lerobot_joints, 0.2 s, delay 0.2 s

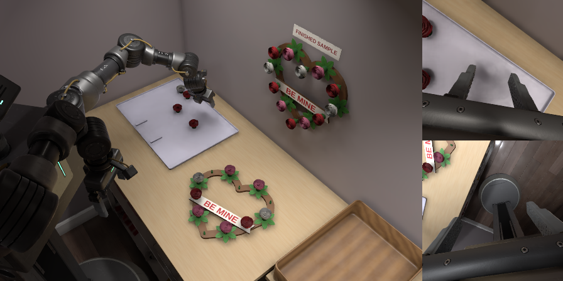R joints 135 0 -87 116 -69 41 -145, 316 21 418, 0 0 -100, 0 -100 0, 110. L joints 79 86 -101 77 -57 -19 152, 381 793 95, 14 41 -90, 94 -33 0, 57. Torso joints 773. Base. Camera 700 -454 1190, -16 67 -72, 98 22 -2
{"right_j1.pos": 135.2, "right_j2.pos": 0.2, "right_j3.pos": -86.7, "right_j4.pos": 116.1, "right_j5.pos": -68.6, "right_j6.pos": 41.0, "right_j7.pos": -144.6, "right_grip.pos": 100, "left_j1.pos": 79.4, "left_j2.pos": 85.6, "left_j3.pos": -101.4, "left_j4.pos": 77.3, "left_j5.pos": -56.5, "left_j6.pos": -19.0, "left_j7.pos": 151.6, "left_grip.pos": 51, "t1.pos": 773.3, "forward.pos": 0.0, "left.pos": 0.0, "turn_left.pos": 0.0}

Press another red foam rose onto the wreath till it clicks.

{"right_j1.pos": 135.2, "right_j2.pos": 0.2, "right_j3.pos": -86.8, "right_j4.pos": 116.1, "right_j5.pos": -68.7, "right_j6.pos": 41.0, "right_j7.pos": -144.7, "right_grip.pos": 100, "left_j1.pos": 74.8, "left_j2.pos": 89.4, "left_j3.pos": -102.0, "left_j4.pos": 68.4, "left_j5.pos": -53.5, "left_j6.pos": -16.9, "left_j7.pos": 156.8, "left_grip.pos": 51, "t1.pos": 773.3, "forward.pos": 0.0, "left.pos": 0.0, "turn_left.pos": 0.0}
